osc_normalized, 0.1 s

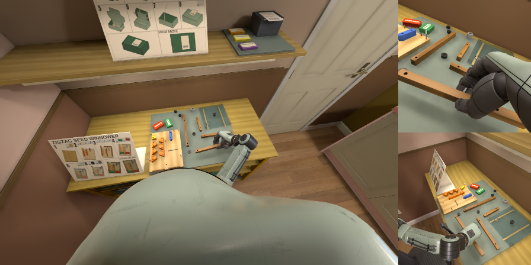R 450 -283 83, 3 34 -94, 100 -9 0, 12, tips 19 38 148, 31 69 150, 7 70 149, -13 50 68. Base. Head -20 57. Camera 96 -25 876, 52 -19 -84, -34 -94 0

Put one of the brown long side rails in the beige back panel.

[0.033, 0.075, 0.084, 0.002, 0.001, -0.127, 1.00, 0.000, 0.000, 0.000, 0.000, 0.000, 0.000, 0.000, 0.000, 0.000, 0.000, 0.000, 0.000, 0.000, 0.000, 0.000, 0.000, 0.000]
